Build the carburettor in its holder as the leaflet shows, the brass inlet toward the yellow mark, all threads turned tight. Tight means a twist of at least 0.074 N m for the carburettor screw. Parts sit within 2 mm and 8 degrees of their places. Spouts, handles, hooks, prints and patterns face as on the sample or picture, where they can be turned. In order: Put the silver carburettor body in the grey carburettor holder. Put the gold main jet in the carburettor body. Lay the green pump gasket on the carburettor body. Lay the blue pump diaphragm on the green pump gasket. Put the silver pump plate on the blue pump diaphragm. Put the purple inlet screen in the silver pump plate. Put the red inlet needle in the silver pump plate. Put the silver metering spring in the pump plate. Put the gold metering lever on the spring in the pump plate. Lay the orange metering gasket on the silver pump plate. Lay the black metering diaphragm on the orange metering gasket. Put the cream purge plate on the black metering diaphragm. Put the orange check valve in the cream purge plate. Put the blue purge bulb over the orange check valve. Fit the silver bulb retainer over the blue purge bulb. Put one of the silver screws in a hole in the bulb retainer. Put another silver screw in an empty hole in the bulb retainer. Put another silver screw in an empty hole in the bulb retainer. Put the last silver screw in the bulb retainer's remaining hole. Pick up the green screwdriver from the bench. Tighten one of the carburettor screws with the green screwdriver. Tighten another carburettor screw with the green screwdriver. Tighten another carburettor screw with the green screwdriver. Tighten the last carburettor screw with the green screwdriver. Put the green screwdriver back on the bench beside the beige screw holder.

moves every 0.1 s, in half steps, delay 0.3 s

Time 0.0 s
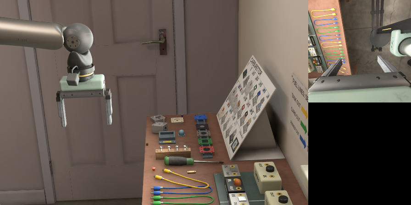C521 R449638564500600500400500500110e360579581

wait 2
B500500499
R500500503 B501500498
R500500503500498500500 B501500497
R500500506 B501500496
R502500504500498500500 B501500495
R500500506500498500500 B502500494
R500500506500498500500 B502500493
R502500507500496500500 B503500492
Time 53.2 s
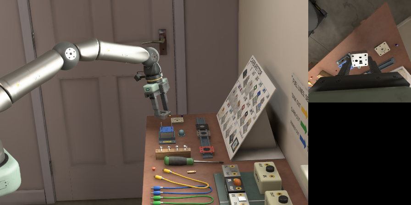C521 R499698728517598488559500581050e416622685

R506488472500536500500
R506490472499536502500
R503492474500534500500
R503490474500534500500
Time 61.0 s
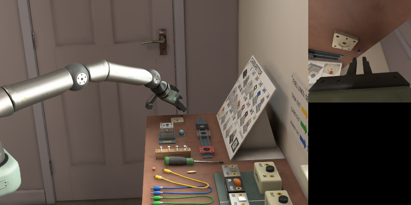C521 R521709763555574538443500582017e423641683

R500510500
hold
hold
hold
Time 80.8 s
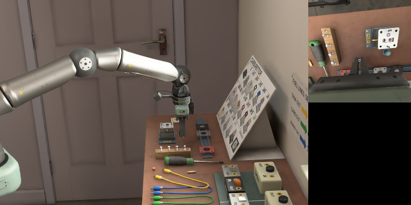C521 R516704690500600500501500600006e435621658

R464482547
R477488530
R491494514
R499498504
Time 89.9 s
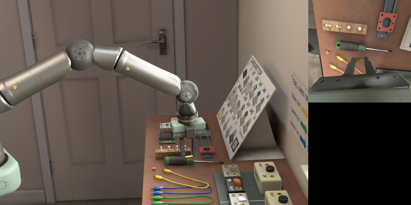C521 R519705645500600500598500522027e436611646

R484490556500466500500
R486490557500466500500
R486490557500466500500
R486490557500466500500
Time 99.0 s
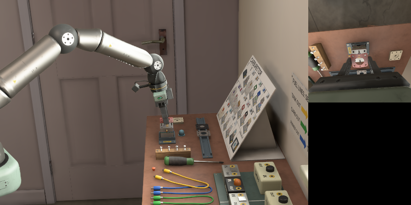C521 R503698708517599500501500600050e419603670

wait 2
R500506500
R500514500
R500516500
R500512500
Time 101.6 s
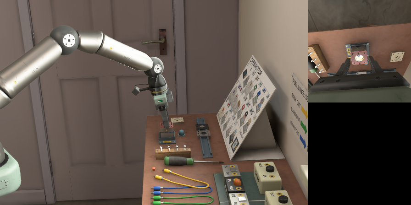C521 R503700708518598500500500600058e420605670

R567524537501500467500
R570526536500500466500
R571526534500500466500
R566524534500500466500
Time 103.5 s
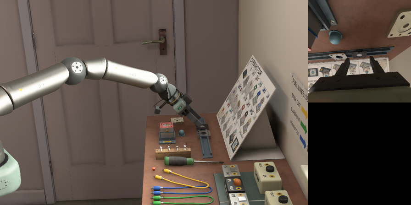C521 R536708725568573499501500600061e421636685

R511512500
R508508501
R504506501
hold
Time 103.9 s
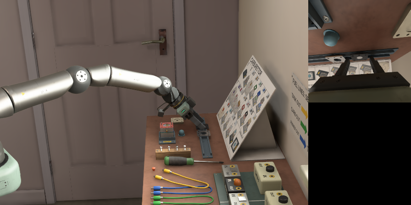C521 R539712725567574500501500600061e425643682

hold
hold
R500498500499500502488
hold
hold
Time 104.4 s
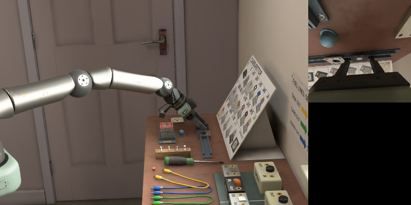C521 R540713725567574500501500600061e426647680

hold
hold
hold
hold
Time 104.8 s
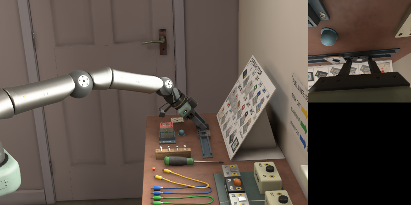C521 R541713725566575499501500600049e426647680

R489488500
R477474500
R458454500
R443446494
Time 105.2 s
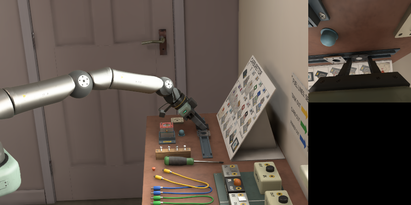C521 R541713725566575499501500600049e426647680

R431444484
R428454470500500500500
R426468458
R426480450
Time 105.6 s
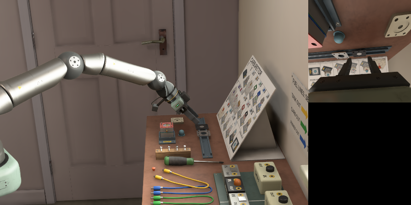C521 R532704725567575500501500600049e417628686

R430488447
R436494447
R456508463
R477518481
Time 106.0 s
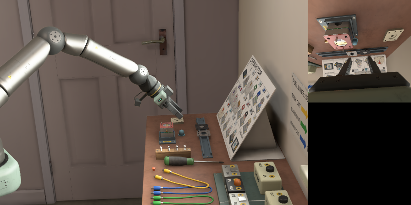C521 R515696716567574500500499600049e403607688

R492516493
hold
hold
hold
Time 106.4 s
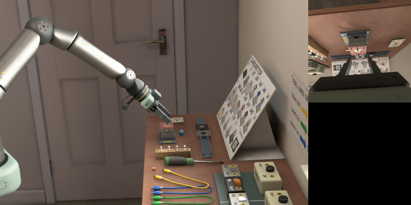C521 R505697708567574500500499600049e396600688

hold
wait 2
R513504507
R528510516
R549520528
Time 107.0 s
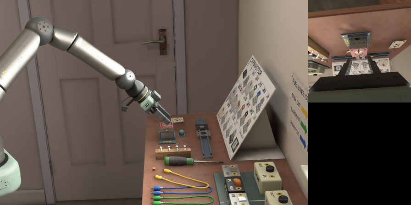C521 R505698708567575500501500600049e396600689

R566526536500500500511
R573528539
R574528542501498498500
R572526541
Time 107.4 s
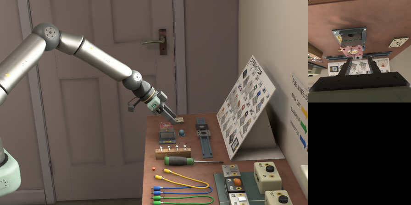C521 R511700711567575500501500600049e401605689

R569526540501500498500
R553520530
R536514519
R517504511
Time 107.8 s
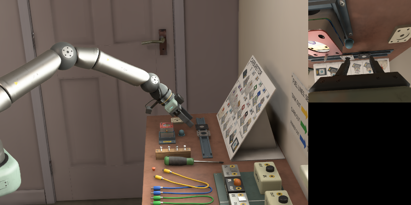C521 R529707721567574500501500600060e414623688

hold
hold
hold
hold
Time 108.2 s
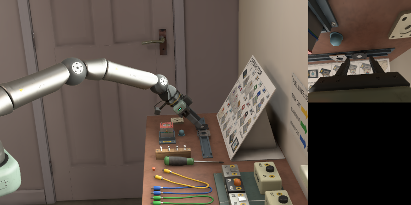C521 R536709725567574499501500600060e421637684

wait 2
R506508500
R511514500
R513516498
R513514500
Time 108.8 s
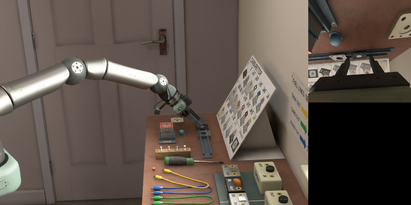C521 R536709725567574500501500600060e421636684

R511512500
R510512497
R506506496501500503500
R501504490500500506500
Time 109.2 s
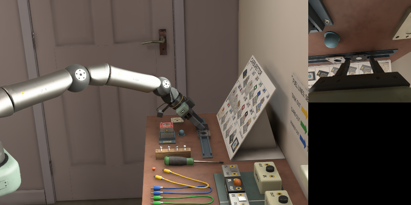C521 R539713725567574500501500600060e424642682

R499500480500500511500
R499500472501500515500
R498500463500500517500
R498500459500500519500
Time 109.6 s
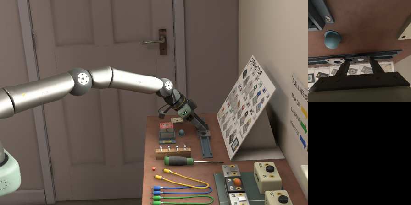C521 R540714723565576500501500600060e426645680

R498500459500500519500
R498502457500500517500
R498500457501500515500
R498500457501500515500
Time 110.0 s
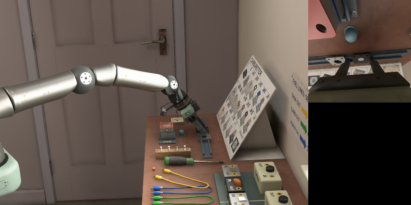C521 R539714715554584500501500600060e430642675

R498502457499500515500
R498500457500500513500
R498498459500500513500
R498500457500500513500
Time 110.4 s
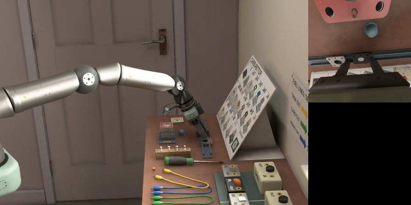C521 R539714706545589500501499600060e434640669

R498502463500500511500
R499500472499500508500
R500500483
R500500489
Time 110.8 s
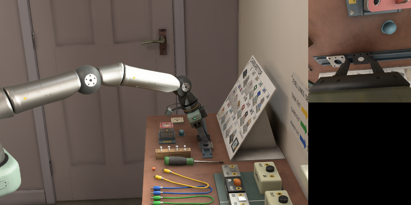C521 R539714696535594500501500600060e436638663

hold
hold
R501500504
R500500506
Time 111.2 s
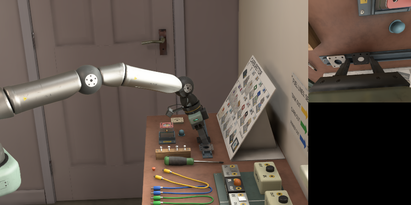C521 R539714692532595500500500600060e438637661

R501500504
hold
hold
hold
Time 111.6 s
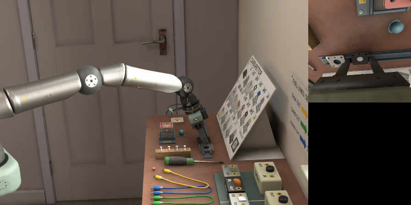C521 R539714693532595500500500600060e438638661

hold
hold
R500502500
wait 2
R500502500501500503489
hold
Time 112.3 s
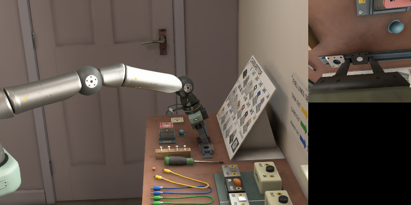C521 R539714693532595500500500600060e438638661

R500502500500500500500
hold
hold
hold
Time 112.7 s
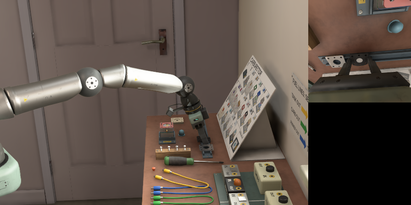C521 R539714693532595500501500600049e438639660

R496486501
R487470502
R472448507
R457438512
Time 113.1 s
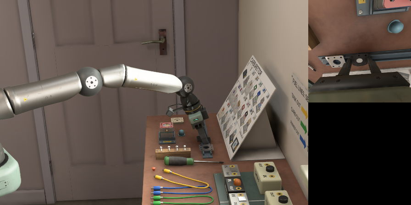C521 R539714693532595500501500600049e438639661

R439444521
R428460529
R423472536
R421480537
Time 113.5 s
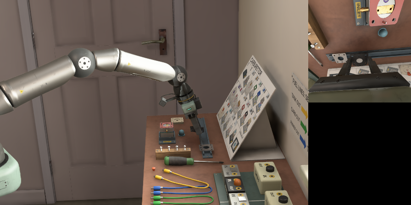C521 R531703695532595500500500600049e433623663

R423486538
R428490534
R451502523
R474514512
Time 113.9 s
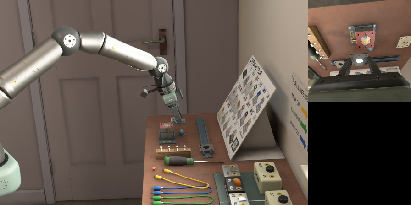C521 R516697702532595500500500600049e421605669

R492514506
R497506501
hold
hold
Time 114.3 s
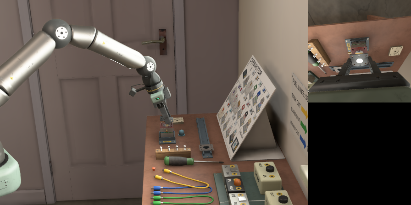C521 R504698708532595500501500600049e414599672

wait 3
R500508500
R500516500
R500516500
R500512500
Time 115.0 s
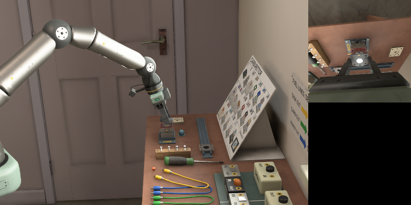C521 R504698708532595500500500600049e414600673

hold
hold
hold
hold
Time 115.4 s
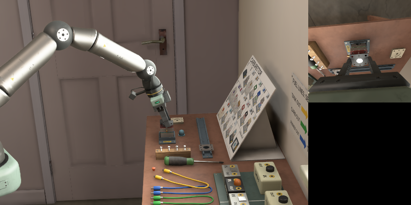C521 R504701708532595500500500600049e415601673

hold
hold
R500500500500500500509
hold
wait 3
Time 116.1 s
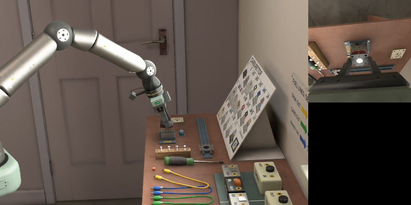C521 R504702708532595500500500600051e415601673

hold
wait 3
R501484503
R503468510501500498500
R509470535500500494500
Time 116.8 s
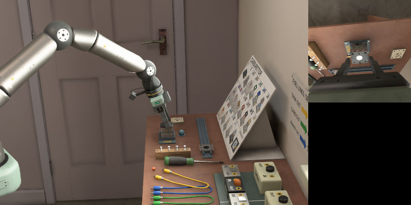C521 R504702708532595500500500600058e415601673

R514486562500498489503
R518510579500498487500
R522528582500498487500
R521538584499498485500
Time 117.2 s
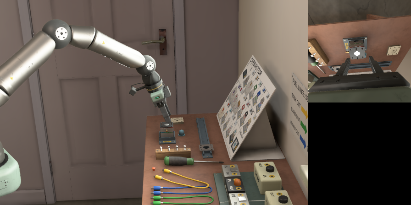C521 R505696711534594500500499600058e413601674

R520538586499498485500
R519536583501498485500
R521534578501498485500
R514526560501498490500
